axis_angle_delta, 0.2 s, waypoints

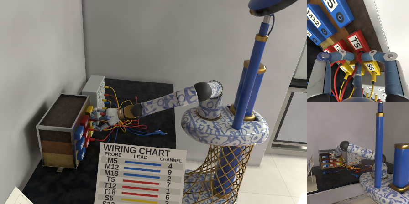R 756 154 180, 92 -18 -34, 1 -88 48, 20, tips 0 -18 132, 15 9 132, -16 9 133. Base. Camera 677 1334 990, -17 -85 -50, -99 15 7

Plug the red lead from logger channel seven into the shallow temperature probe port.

position: 0.0 0.0 0.0; rotation: -0.41 -0.03 -0.91 0.1; gripper: 1.7; thumb: 0.0 0.3 0.0; index: -0.1 -0.1 0.1; middle: 0.2 -0.2 0.0
